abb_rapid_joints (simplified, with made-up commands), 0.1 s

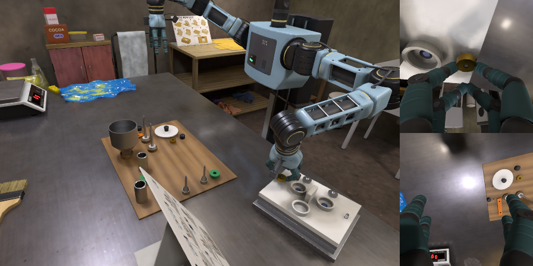R joints 124 30 -107 74 -63 99 132, 525 -170 334, 0 0 -100, 0 100 0, 112, tips 19 -66 131, 19 66 131, -19 66 131, -19 -66 131. L joints 87 100 -101 105 -78 97 -54, 265 463 88, -37 -23 -90, 53 -85 0, 19, tips 19 17 130, 19 -18 131, -19 -4 131, -19 5 130. Torso joints 676. Base. Camera 727 911 578, -30 -79 -53, -94 34 4
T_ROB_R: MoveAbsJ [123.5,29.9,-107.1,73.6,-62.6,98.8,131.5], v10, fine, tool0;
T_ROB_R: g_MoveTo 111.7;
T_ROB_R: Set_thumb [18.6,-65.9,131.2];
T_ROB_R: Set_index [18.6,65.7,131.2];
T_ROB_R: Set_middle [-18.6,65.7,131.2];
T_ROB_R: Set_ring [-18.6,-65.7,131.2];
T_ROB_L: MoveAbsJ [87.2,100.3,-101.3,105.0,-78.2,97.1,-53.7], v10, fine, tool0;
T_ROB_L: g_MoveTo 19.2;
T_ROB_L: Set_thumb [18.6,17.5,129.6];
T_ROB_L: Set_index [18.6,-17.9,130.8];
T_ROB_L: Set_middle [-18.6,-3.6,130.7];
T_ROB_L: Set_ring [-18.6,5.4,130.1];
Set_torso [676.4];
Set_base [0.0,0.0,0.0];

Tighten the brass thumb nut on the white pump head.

T_ROB_R: MoveAbsJ [123.5,29.7,-107.1,73.4,-62.6,98.8,131.5], v10, fine, tool0;
T_ROB_L: MoveAbsJ [87.2,100.1,-101.2,104.7,-78.2,97.0,-53.9], v20, fine, tool0;
T_ROB_L: g_MoveTo 4.3;
T_ROB_L: Set_thumb [18.6,-7.6,117.6];
T_ROB_L: Set_index [20.6,22.3,103.7];
T_ROB_L: Set_middle [-18.6,33.4,99.7];
T_ROB_L: Set_ring [-18.6,-30.6,101.1];
Set_base [0.0,0.1,0.0];
